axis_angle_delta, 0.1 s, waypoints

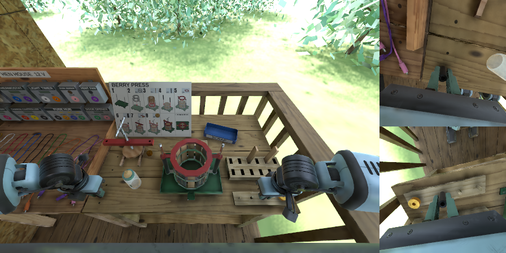R 352 -281 39, 0 0 -100, 0 100 0, 17. L 362 353 30, 0 0 -100, 0 -100 0, 17. Base. Head 0 48. Camera 208 0 589, 67 0 -75, 0 -100 0

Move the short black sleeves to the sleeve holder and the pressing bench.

right position: 0.1 0.0 -0.4; gripper: 0.0
left position: 0.0 0.0 -0.4; rotation: 0.12 -0.52 0.85 0.6; gripper: 0.0
base: 0.0 0.0 0.0
head: -0.4 0.0
